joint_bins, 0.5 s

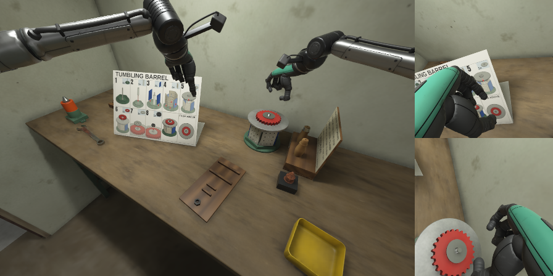R joints 109 44 -101 69 91 -53 6, 679 -261 228, 8 -8 -99, 94 34 5, 32, tips 16 14 108, 15 79 109, 6 43 73, -10 42 63, -21 39 59. L joints 111 31 -91 90 69 -74 74, 597 45 293, 8 -17 -98, -99 -14 -6, 16, tips 15 -25 124, 15 -69 125, 6 -44 74, -10 -40 66, -21 -39 59. Torso joints 283. Base. Head 0 36. Camera 125 0 496, 76 0 -65, 0 -100 0

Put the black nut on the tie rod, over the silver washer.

129 129 128 129 128 127 129 85 128 128 128 128 128 128 128 128 128 128 127 129 128 128 128 112 169 120 209 115 151 107 44 128 128 128 128 128 128 128 128 128 128 128 128 128 128 128 128 128 128 128 128 128
